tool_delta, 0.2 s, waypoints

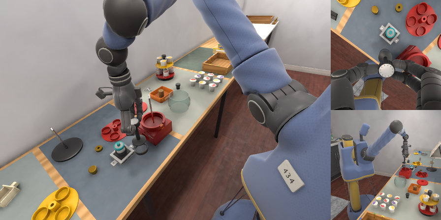R -142 373 385, 0 100 0, 2 0 100, 29, tips 0 -27 158, 15 25 160, -15 25 160. Base. Camera 579, -5 63 78, 100 8 0

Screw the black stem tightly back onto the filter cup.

R541506469499500486485t500516493i500486494m500487494 B500500500
